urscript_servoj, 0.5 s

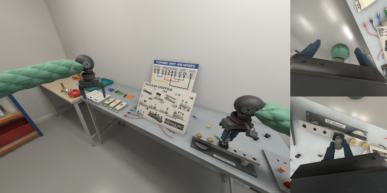R joints -51 74 57 142 88 -101 -130, 405 -493 131, 0 0 -100, 18 98 0, 26. L joints 99 49 -86 107 -82 98 -121, 743 217 259, 0 0 -100, 0 -100 0, 110. Torso joints 637. Base. Camera 149 -17 572, 86 -14 -50, -16 -99 0
servoj([-0.8857, 1.2998, 0.9976, 2.4772, 1.5341, -1.7565, -2.2744]) # right
rq_move(195) # right
servoj([1.7210, 0.8494, -1.5060, 1.8686, -1.4265, 1.7091, -2.1092]) # left
rq_move(0) # left
set_torso([0.637])
set_base([0.000, 0.000, 0.0000])

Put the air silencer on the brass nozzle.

servoj([-0.8331, 1.2818, 0.9266, 2.4757, 1.5022, -1.7607, -2.2829]) # right
rq_move(255) # right
servoj([1.7203, 0.8495, -1.5064, 1.8691, -1.4272, 1.7082, -2.1090]) # left
set_base([0.000, 0.000, 0.0002])
